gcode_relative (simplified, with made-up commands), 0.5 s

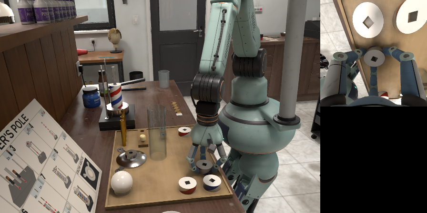R 269 361 27, 1 1 -100, 81 -59 0, 45, tips 0 -29 147, 27 16 147, -27 15 147. Base. Camera 454 982 494, -8 -92 -39, -99 10 -3

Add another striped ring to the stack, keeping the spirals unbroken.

G91 G1 X-16.7 Y-25.7 Z57.3 A0.1 B0.0 C-4.3 S28.9
M100 (thumb) 0.0 2.5 -1.1
M100 (index) -2.7 -1.6 -1.5
M100 (middle) 2.5 -1.6 -1.6
